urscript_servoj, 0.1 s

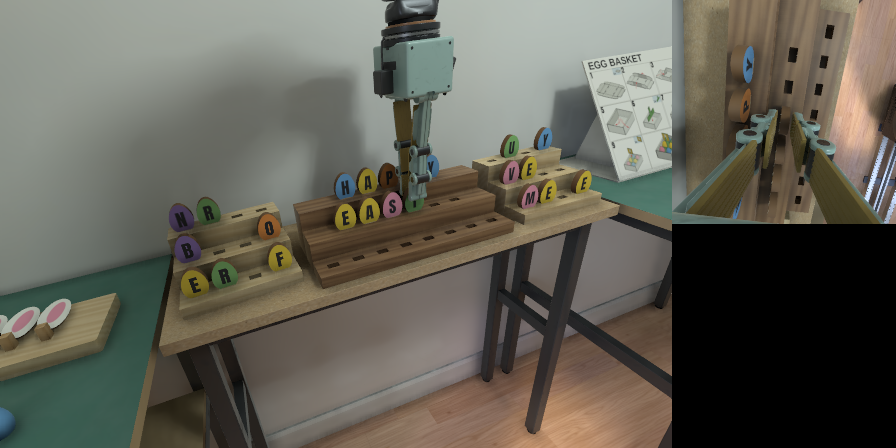R joints 5 49 88 0 43 86, 902 -72 910, 0 0 -100, -100 1 0, 21. Torso joints 143. Base. Camera 370 234 1144, 86 -24 -44, -32 -94 -11
servoj([0.0818, 0.8589, 1.5302, -0.0034, 0.7535, 1.4983])
rq_move(225)
set_torso([0.143])
set_base([0.000, 0.000, 0.0000])

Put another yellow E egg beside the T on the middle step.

sync()
